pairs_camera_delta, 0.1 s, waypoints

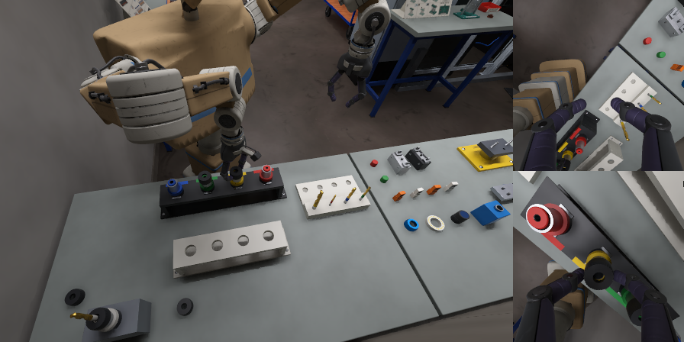R -66 1 725, -2 59 81, -58 65 -49, 35, tips 0 -26 146, 0 26 147. L 271 -226 727, -2 59 81, 79 50 -35, 33, tips 0 25 146, 0 -25 147. Base. Camera 738, 2 -59 -81

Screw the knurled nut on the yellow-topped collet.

R: position x=+0 y=+0 z=-1 rotation rx=-0.6 ry=+15.6 rz=+21.4 grip=-15 thumb thumb_x=+0 thumb_y=+15 thumb_z=-4 index index_x=+0 index_y=-20 index_z=-6 | L: position x=+0 y=+0 z=+0 rotation rx=+0.1 ry=-0.1 rz=+0.0 grip=-1 thumb thumb_x=+0 thumb_y=+1 thumb_z=+0 index index_x=+0 index_y=-1 index_z=+0 | base forward=+0 left=+0 turn_left=+0.0
